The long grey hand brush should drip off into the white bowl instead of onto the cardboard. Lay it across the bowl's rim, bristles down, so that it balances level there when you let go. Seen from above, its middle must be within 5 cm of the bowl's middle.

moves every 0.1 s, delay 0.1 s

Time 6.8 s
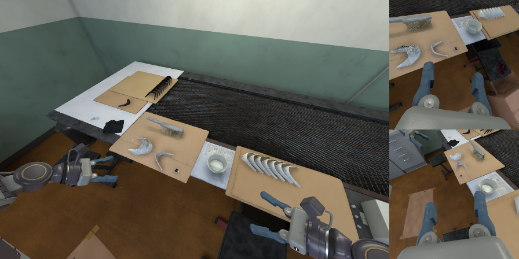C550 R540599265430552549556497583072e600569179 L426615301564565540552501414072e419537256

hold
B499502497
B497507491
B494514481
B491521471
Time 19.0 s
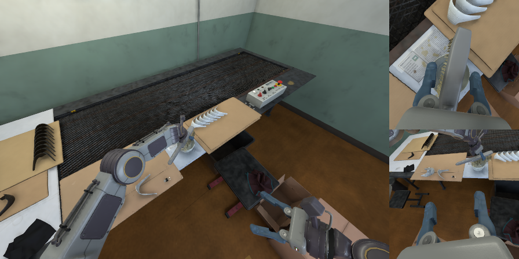C550 R540600265430552549556497583072e600569179 L489653366521585548591500460071e453582288

hold
L500499499
L498492495
L496482490
L493471485
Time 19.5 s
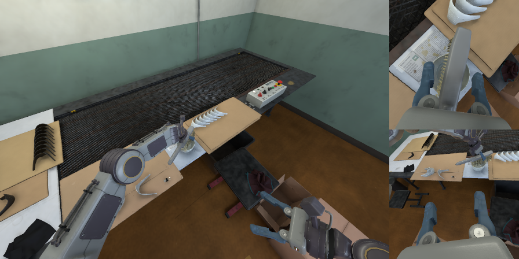C550 R540600265430552549556497583072e600569179 L488652365521585548591500460072e451579288

L492464481
L491461480
L491463480
L492468483
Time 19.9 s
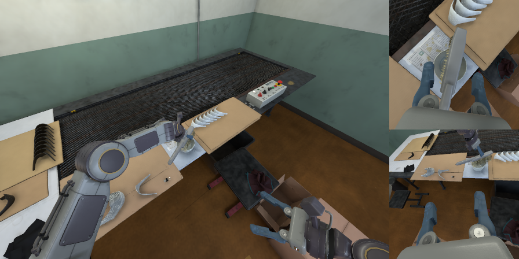C550 R540600265430551549556497583072e600569179 L486640358521585548591500460072e444565284

L494474486
L496481490
L497486493
hold
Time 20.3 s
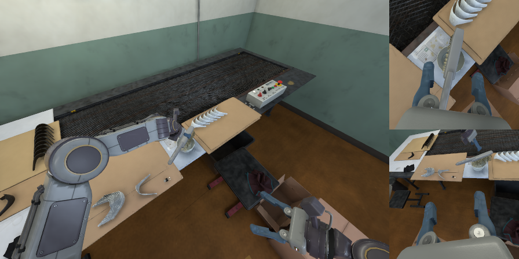C550 R540600265430551549556497583072e600569179 L484632354521585548591500460072e441559282

L499497498
hold
hold
hold
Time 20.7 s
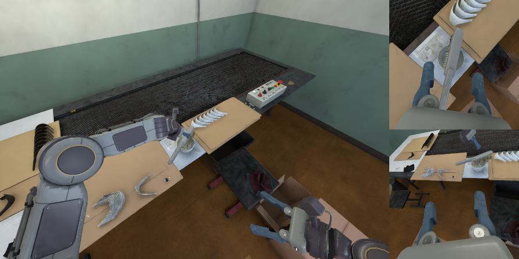C550 R540600265430551549556497583072e600569179 L483630353521585548591500460072e440557281

hold
hold
hold
hold
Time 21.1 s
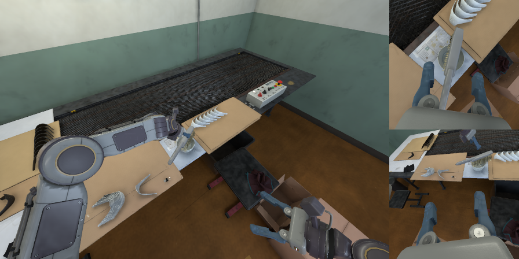C550 R540600265430552549556497583072e600569179 L483630353521585548591500460072e440557281

hold
hold
hold
hold
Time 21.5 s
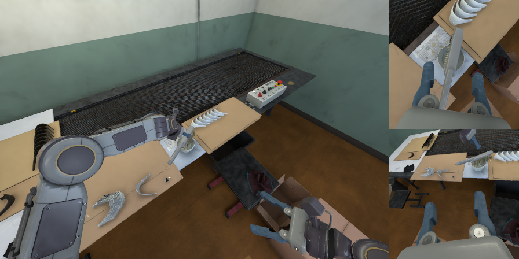C550 R540600265430552549556497583072e600569179 L483630353521585548591500460072e440557281

done
